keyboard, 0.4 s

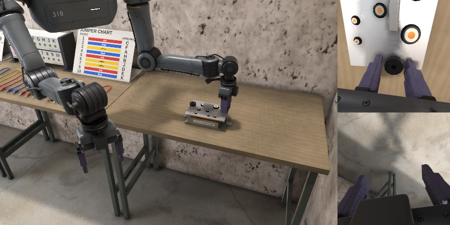R -204 556 603, 0 100 0, -90 0 -43, 94. L 244 697 1098, 0 100 0, 48 0 88, 39. Base. Camera 775, -1 55 84, 100 3 0

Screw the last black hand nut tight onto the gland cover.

L> q49
